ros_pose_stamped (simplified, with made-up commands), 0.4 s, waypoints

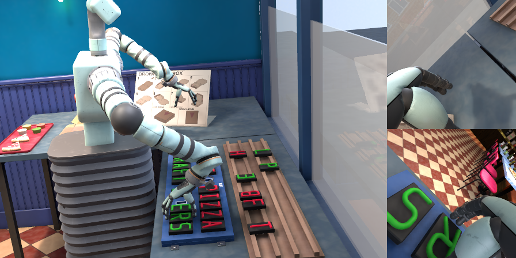R 220 -489 36, -1 0 -100, -99 15 1, 73, tips 13 -2 104, 18 84 105, 3 84 105. L 377 419 158, 1 0 -100, -100 0 -1, 81, tips 13 9 104, 18 -87 105, 3 -89 105. Base. Camera 95 -1841 743, 13 94 -30, 98 -16 -8
right_pose: {position: {x: 0.2197, y: -0.4894, z: 0.0364}, orientation: {x: 0.652, y: -0.758, z: -0.001, w: 0.003}}
right_gripper: {position: 0.0729}
right_thumb: {thumb_x: 0.0134, thumb_y: -0.0018, thumb_z: 0.1042}
right_index: {index_x: 0.0177, index_y: 0.0837, index_z: 0.1049}
right_middle: {middle_x: 0.0033, middle_y: 0.0838, middle_z: 0.1048}
left_pose: {position: {x: 0.3774, y: 0.4193, z: 0.1575}, orientation: {x: -0.707, y: 0.707, z: 0.000, w: 0.003}}
left_gripper: {position: 0.0806}
left_thumb: {thumb_x: 0.0126, thumb_y: 0.0092, thumb_z: 0.1037}
left_index: {index_x: 0.0176, index_y: -0.0868, index_z: 0.1050}
left_middle: {middle_x: 0.0032, middle_y: -0.0885, middle_z: 0.1054}
base: {forward: 0.0000, left: 0.0000, turn_left: 0.000}

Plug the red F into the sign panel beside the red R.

right_pose: {position: {x: 0.2453, y: -0.4860, z: 0.0652}, orientation: {x: 0.519, y: -0.855, z: -0.001, w: 0.004}}
right_gripper: {position: 0.0806}
right_thumb: {thumb_x: 0.0133, thumb_y: -0.0102, thumb_z: 0.1033}
right_index: {index_x: 0.0177, index_y: 0.0887, index_z: 0.1044}
right_middle: {middle_x: 0.0033, middle_y: 0.0893, middle_z: 0.1048}
left_pose: {position: {x: 0.3773, y: 0.4198, z: 0.1572}, orientation: {x: -0.707, y: 0.707, z: -0.001, w: 0.003}}
left_thumb: {thumb_x: 0.0126, thumb_y: 0.0091, thumb_z: 0.1039}
left_index: {index_x: 0.0181, index_y: -0.0875, index_z: 0.1049}
left_middle: {middle_x: 0.0037, middle_y: -0.0891, middle_z: 0.1053}
base: {forward: 0.0000, left: 0.0002, turn_left: 0.001}
